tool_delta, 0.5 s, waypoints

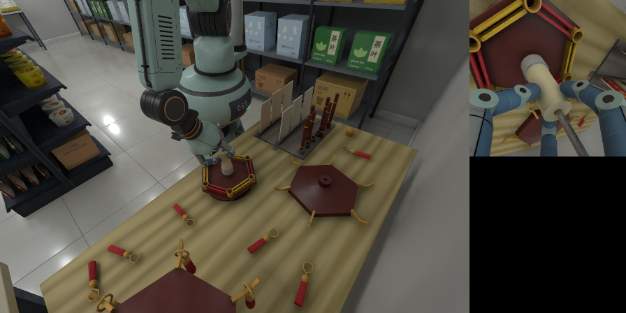R -72 440 467, 37 88 30, 69 -47 55, 27, tips 0 -18 145, 19 13 148, -19 13 148. Base. Camera 562, -5 69 72, 100 8 0

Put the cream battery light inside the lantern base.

R500490516500500500485i496498498m504498498
